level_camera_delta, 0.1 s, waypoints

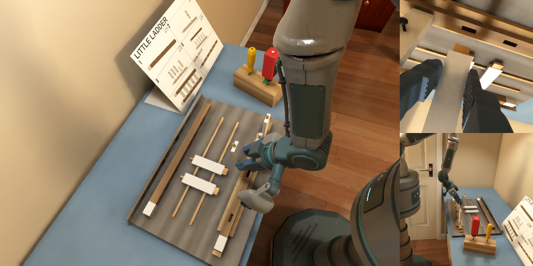R 47 669 291, -49 84 23, -42 1 -91, 33. Base. Camera 800, -10 85 52, 99 11 0

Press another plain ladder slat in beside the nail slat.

R519504491511500523486
